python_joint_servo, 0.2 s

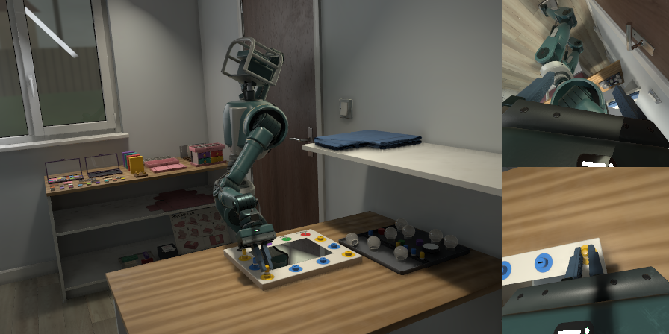R joints -41 18 90 84 -133 60 -10, -74 -769 56, 17 -62 -77, -96 -29 2, 12. L joints 153 -6 76 126 20 104 126, 101 363 417, 14 -57 -81, 84 -37 40, 110. Torso joints 382. Base. Camera -273 -1961 618, 14 97 -21, 99 -15 -6
right.servo_j([-0.716, 0.317, 1.573, 1.472, -2.317, 1.047, -0.176])
right.gripper.move(0.012)
left.servo_j([2.668, -0.103, 1.328, 2.191, 0.345, 1.820, 2.191])
left.gripper.move(0.110)
torso.move(0.382)
base.move(0.000, 0.000, 0.000)

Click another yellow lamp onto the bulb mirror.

right.servo_j([-0.710, 0.317, 1.566, 1.463, -2.320, 1.036, -0.180])
right.gripper.move(0.000)
left.servo_j([2.668, -0.107, 1.327, 2.192, 0.344, 1.823, 2.192])
